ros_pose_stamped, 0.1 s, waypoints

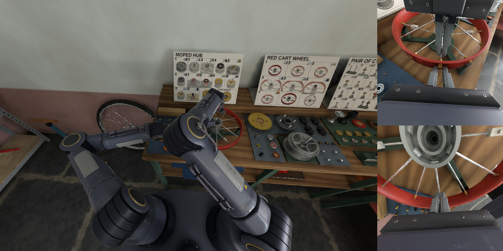R 481 -14 81, -14 25 -96, -87 -50 0, 2. L 455 30 60, 37 -65 -66, -86 -50 0, 12. Base. Head 5 52. Camera 49 8 679, 61 5 -79, 9 -100 0
right_pose: {position: {x: 0.4812, y: -0.0135, z: 0.0809}, orientation: {x: -0.857, y: 0.495, z: 0.124, w: 0.071}}
right_gripper: {position: 0.0018}
left_pose: {position: {x: 0.4549, y: 0.0298, z: 0.0597}, orientation: {x: 0.790, y: -0.454, z: 0.356, w: 0.206}}
left_gripper: {position: 0.0123}
base: {forward: 0.0000, left: 0.0000, turn_left: 0.000}
head: {pan: 0.087, tilt: 0.906}

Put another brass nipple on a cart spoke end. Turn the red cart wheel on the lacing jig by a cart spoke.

right_pose: {position: {x: 0.4798, y: -0.0114, z: 0.0810}, orientation: {x: -0.856, y: 0.494, z: 0.129, w: 0.075}}
right_gripper: {position: 0.0000}
left_pose: {position: {x: 0.4511, y: 0.0294, z: 0.0735}, orientation: {x: 0.791, y: -0.453, z: 0.355, w: 0.209}}
base: {forward: 0.0000, left: -0.0005, turn_left: 0.000}
head: {pan: 0.079, tilt: 0.905}
